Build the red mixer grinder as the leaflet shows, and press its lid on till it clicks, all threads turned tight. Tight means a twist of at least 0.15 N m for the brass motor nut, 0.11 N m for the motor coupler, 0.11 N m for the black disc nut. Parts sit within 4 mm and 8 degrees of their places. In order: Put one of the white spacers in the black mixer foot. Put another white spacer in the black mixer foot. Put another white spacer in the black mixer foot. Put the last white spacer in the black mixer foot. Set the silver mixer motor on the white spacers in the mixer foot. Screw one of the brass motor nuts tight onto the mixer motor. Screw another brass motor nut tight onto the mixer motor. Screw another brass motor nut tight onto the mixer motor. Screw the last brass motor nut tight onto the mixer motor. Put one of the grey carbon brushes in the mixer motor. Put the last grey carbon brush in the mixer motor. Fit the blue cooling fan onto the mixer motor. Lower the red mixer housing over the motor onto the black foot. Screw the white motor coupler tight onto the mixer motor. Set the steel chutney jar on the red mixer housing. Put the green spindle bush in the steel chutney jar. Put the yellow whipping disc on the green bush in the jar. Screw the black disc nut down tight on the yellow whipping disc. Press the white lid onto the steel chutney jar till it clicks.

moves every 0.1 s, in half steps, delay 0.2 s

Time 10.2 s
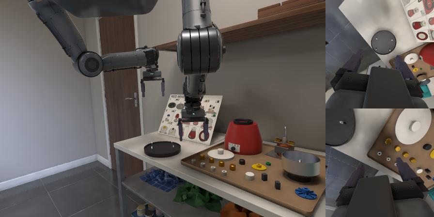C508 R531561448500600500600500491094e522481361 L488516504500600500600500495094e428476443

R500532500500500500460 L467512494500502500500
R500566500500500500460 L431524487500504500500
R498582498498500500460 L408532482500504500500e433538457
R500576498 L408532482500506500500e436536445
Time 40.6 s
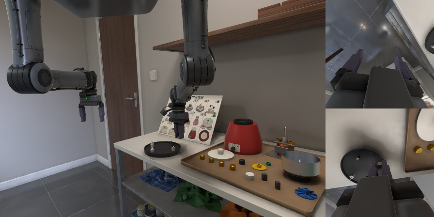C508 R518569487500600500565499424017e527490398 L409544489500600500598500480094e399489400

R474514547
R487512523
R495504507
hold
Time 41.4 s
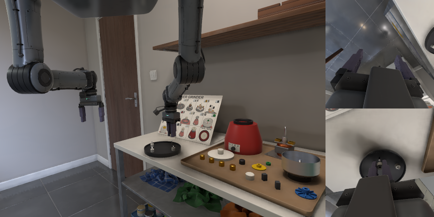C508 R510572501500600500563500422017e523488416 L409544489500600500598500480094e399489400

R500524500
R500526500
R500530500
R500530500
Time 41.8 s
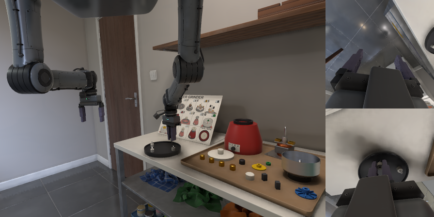C508 R510577501500600500563500422017e523487418 L409544489500600500598500480094e399489400

R500528500
R502516500
hold
R500502498
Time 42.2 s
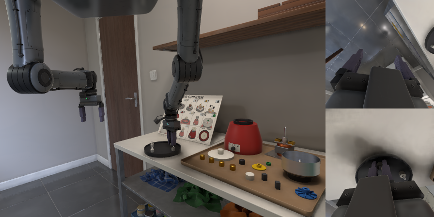C508 R510583501500600500563500422017e522486422 L409544489500600500598500480094e399489400

hold
R500502498500500500510
R500502498500500500509
hold
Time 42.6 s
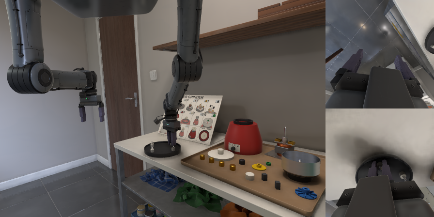C508 R510583501500600500563500422017e522486422 L409544490500600500598500480094e399489400

hold
hold
hold
hold
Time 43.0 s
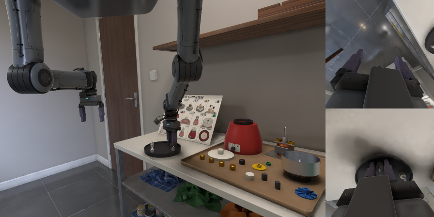C508 R510584501500600500563500422026e522486422 L409544489500600500598500480094e399489400

hold
R500466500
R506434499500498500522
R532430488500490500500
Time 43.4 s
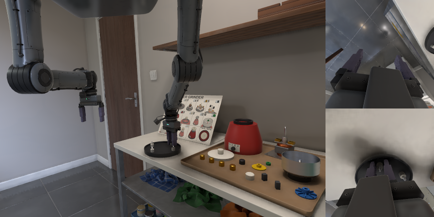C508 R510583501500600500563500422026e522486422 L409544490500600500598500480094e399489400

R561442478498480500500
R585452469498472500500
R595456466500468500500
R598458462500466500500
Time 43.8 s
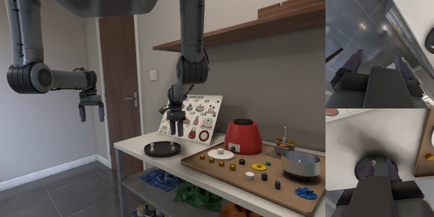C508 R519568498500600500571500429047e526488412 L409544489500600500598500480094e399489400

R596460462498466500500
R595460464498468500500
R595460466500468500500
R595460464500468500500
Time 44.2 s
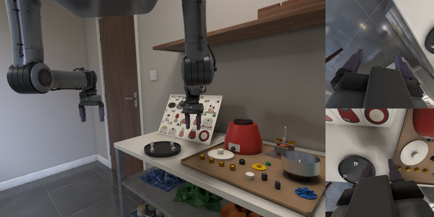C508 R543558489500600500588500452048e528489402 L409544489500600500598500480094e399489400

R595460464498468500500
R597464464498468500500
R599470464500466500500e502498533
R602480463500466498500e516498534
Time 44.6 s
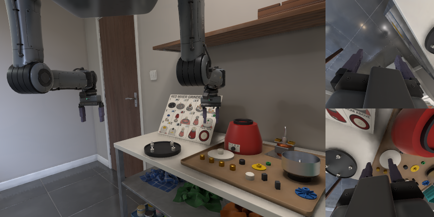C508 R562550482500600500596500472048e525490402 L409544489500600500598500480094e399489400

R602488463500466498500e528496530
R604494461498464500500e541494525
R604498463498464500500e554492521
R604500463500466498500e564490516
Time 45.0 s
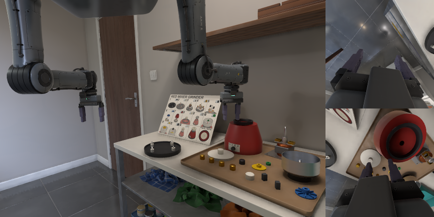C508 R584546474500600501600500499048e528489409 L409544489500600500598500480094e399490400

R604500461500466498500e573488509
R604500461500466500500e580482502
R604500461500464500500
R604500463500464500500
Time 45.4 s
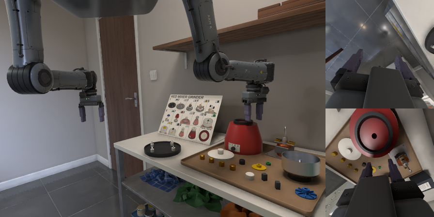C508 R607546465500600500597500525048e542487413 L409544489500600500598500480094e399490400

R600502462500466500500
R580508470500474498500
R557516477500482498500
R528514487500490500500
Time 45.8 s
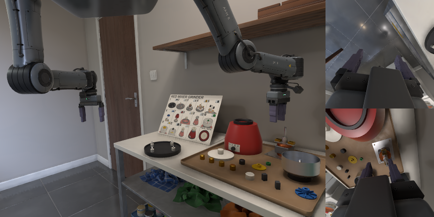C508 R631547456500600500586500551048e567478408 L410544489500600500598500480094e399490400

hold
hold
hold
R500522502500500498496
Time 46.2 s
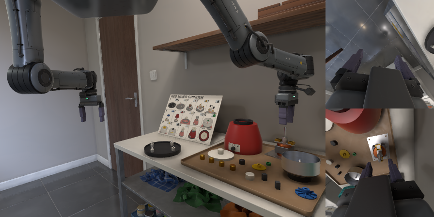C508 R634549455500600500583500555048e571476407 L409544490500600500598500480094e399490400

R499546506
R498554502
R498552502500502500500
R500552500
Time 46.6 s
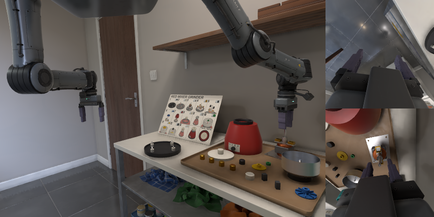C508 R634556455500600500583500555044e572475406 L409544489500600500598500480094e399490400

R500552500
R500544500
R500532500
R500516500
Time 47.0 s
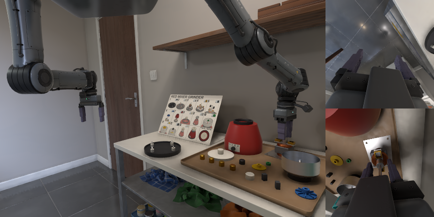C508 R634567455500600500584500555044e574473407 L409544489500600500598500480094e399490400

hold
hold
R500500500500500500473
hold
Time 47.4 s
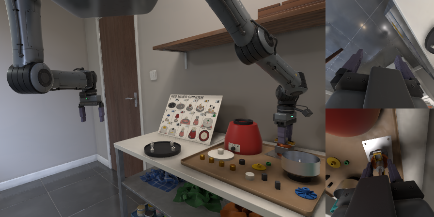C508 R634570455500600500584500555044e575472408 L409544489500600500598500480094e399490400

hold
hold
hold
hold
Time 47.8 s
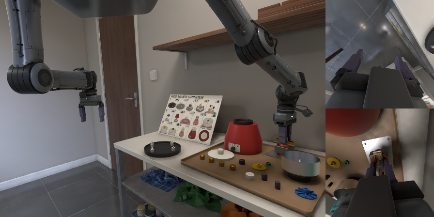C508 R634570455500600500584500555022e575472408 L409544489500600500598500480094e399490400

hold
R500500500500500500493
R500500500500500500504
hold
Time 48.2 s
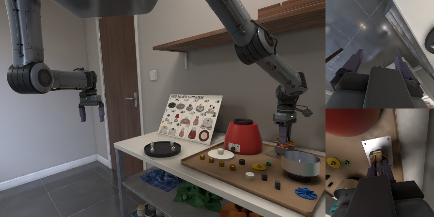C508 R634570455500600500584500555022e575472408 L409544489500600500598500480094e399490400

hold
hold
hold
hold
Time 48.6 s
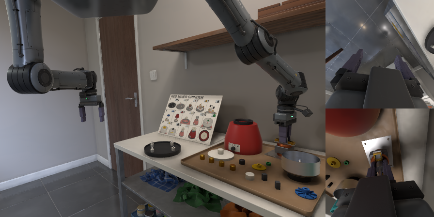C508 R634570455500600500584500555022e575472408 L409544489500600500598500480094e399490400

hold
R500500502e490508503
Re475518505
Re467522508
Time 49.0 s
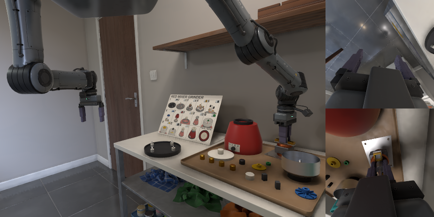C508 R634570455500600500584500555022e574473408 L409544489500600500598500480094e399490400

Re464520510
Re464518514
Re466516516
Re469514518
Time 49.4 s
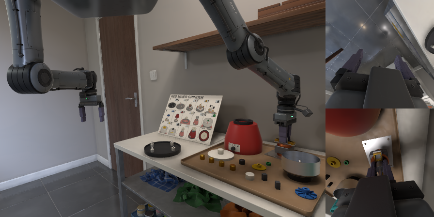C508 R634570455500600500584500555022e569476410 L409544489500600500598500480094e399490400

Re473510521
Re477508523
R500496502e479506522
R500472502e475510509
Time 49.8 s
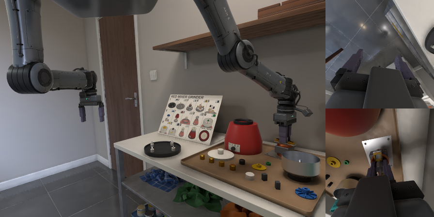C508 R634570455500600500583500555022e561479415 L409544489500600500598500480094e399489400

R500438502e472512494
R508412503e475512489
R512398504
R508400503
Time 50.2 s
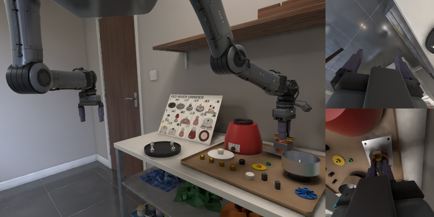C508 R633563455499600500584501555022e557481415 L409543489500600500598500480094e399490400

R506404503
R506408501
R504408502500498498500
R474424511500492498500
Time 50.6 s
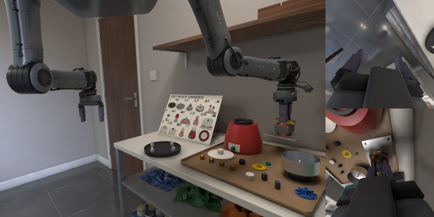C508 R633544455499600500584501555022e554483413 L409543489500600500598500480094e399490400

R441446521500486498500
R412470525500482500500
R402480526502478500500
R400484527502478500500
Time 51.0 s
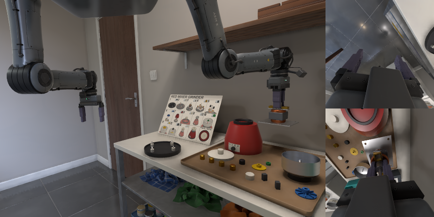C508 R624531458500600500579500561022e549485412 L409544489500600500598500480094e399490400

R399488529500478500500
R399492529500476500500
R399494529500476500500e452506466
R397494529500478500500
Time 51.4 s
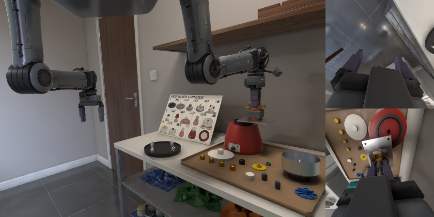C508 R601529463500600500568500573022e534489407 L409544489500600500598500480094e399490400

R397492529500478500500
R397492529500478500500
R399496529500478500500
R399502529500476500500
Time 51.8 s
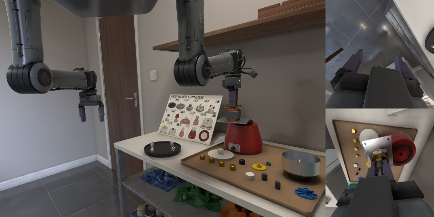C508 R576529470500600500553500585022e523490398 L409544489500600500598500480094e399489400

R399508529500476500500
R399514529500478500500
R400520527500478500500
R402526528502478500500
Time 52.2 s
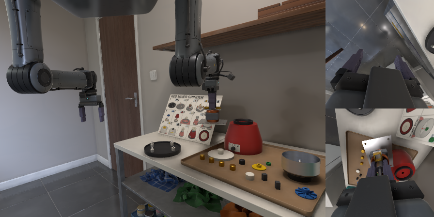C508 R556532475500600500539500592022e520489394 L409544489500600500598500480094e399489400

R402528528502478500500
R402528528500478500500
R402530528500478500500
R403530530500478500500
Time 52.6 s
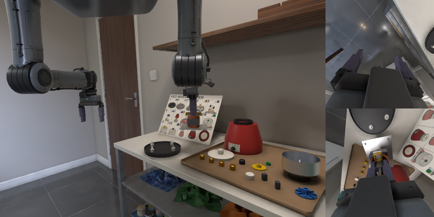C508 R534539480500600500523500597022e521489391 L409544489500600500598500480094e399489400

R403528530500480500500
R403528530500480500500
R404530528500478500500
R423530522502482500500
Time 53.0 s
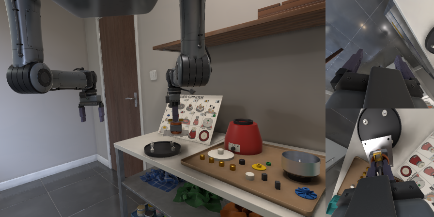C508 R510548487500600500505500600022e524490398 L409544489500600500598500480094e399489400

R445528517502488500500
R472516511
hold
hold
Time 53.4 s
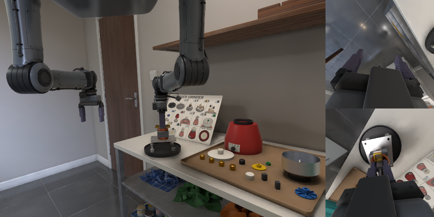C508 R497555490500600500496500600022e524489403 L409544489500600500598500480094e399489400

hold
hold
hold
hold
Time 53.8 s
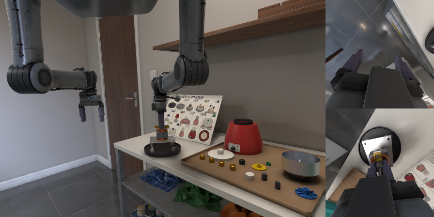C508 R497555490500600500496500600022e523489404 L409544489500600500598500480094e399489400

R501492504
hold
hold
hold
